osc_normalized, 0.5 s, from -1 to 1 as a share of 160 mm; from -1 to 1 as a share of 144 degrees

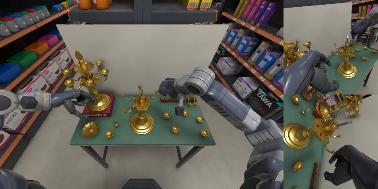R 498 -138 250, 37 -32 -87, 50 86 -10, 15, tips 15 26 124, 15 68 126, 6 43 74, -10 40 66, -21 39 60. L 386 211 292, -6 -52 -85, -90 40 -18, 32, tips 15 -14 124, 15 -79 125, 6 -43 74, -10 -40 66, -21 -39 59. Base. Head 0 47. Camera 113 0 673, 68 0 -73, 0 -100 0

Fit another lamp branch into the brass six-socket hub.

[0.494, -0.614, -0.417, 0.017, -0.037, 0.098, 0.70, 0.000, 0.000, 0.000, 0.000, 0.000, 0.000, 0.000, 0.000, 0.000, 0.000, 0.000, 0.000, 0.000, 0.000, 0.000, 0.000, -0.002, 0.000, 0.000, 0.000, 0.000, 0.33, 0.000, 0.000, 0.000, 0.000, 0.000, 0.000, 0.000, 0.000, 0.000, 0.000, 0.000, 0.000, 0.000, 0.000, 0.000, 0.000, 0.000, 0.000, 0.000, 0.000]
